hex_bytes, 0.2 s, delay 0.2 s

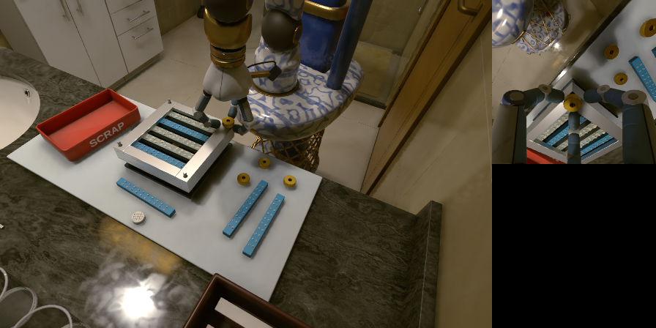R -22 400 441, -1 100 -1, -27 -1 -96, 32, tips 0 -24 133, 21 12 133, -21 12 132. Camera 481, 3 77 64, 100 -4 0

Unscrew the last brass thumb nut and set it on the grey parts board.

7FF7FC8088167F9D6DC58800800800800800800800800800
